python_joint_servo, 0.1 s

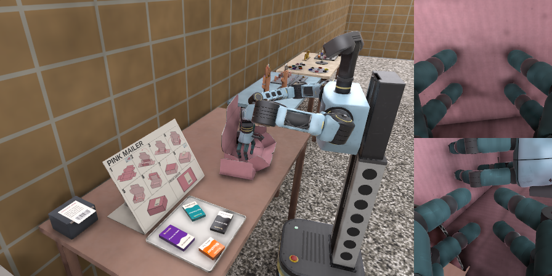R joints 60 56 -69 105 116 -50 -47, 472 -68 97, 7 82 -56, 20 54 82, 20, tips 19 -18 131, 19 18 131, -19 18 131, -19 -10 129. L joints 104 16 -118 95 -76 64 148, 448 26 22, 0 -3 -100, 23 97 -3, 45, tips 19 30 131, 19 -31 131, -19 -29 131, -19 30 131. Torso joints 601. Base. Camera 220 1323 789, 28 -84 -46, -95 -31 -2
right.servo_j([1.042, 0.984, -1.205, 1.841, 2.026, -0.868, -0.814])
right.gripper.move(0.020)
right.move_thumb(0.019, -0.018, 0.131)
right.move_index(0.019, 0.018, 0.131)
right.move_middle(-0.019, 0.018, 0.131)
right.move_ring(-0.019, -0.010, 0.129)
left.servo_j([1.822, 0.288, -2.067, 1.652, -1.328, 1.110, 2.586])
left.gripper.move(0.045)
left.move_thumb(0.019, 0.030, 0.131)
left.move_index(0.019, -0.031, 0.131)
left.move_middle(-0.019, -0.029, 0.131)
left.move_ring(-0.019, 0.030, 0.131)
torso.move(0.601)
base.move(0.000, 0.000, 0.000)

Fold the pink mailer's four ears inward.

right.servo_j([1.027, 0.976, -1.206, 1.823, 2.039, -0.866, -0.836])
right.move_thumb(0.018, -0.019, 0.131)
right.move_ring(-0.019, -0.036, 0.134)
left.servo_j([1.881, 0.486, -2.008, 1.808, -1.267, 1.043, 2.689])
left.gripper.move(0.026)
left.move_thumb(0.019, 0.020, 0.131)
left.move_index(0.019, -0.020, 0.131)
left.move_middle(-0.019, -0.021, 0.131)
left.move_ring(-0.019, 0.019, 0.131)
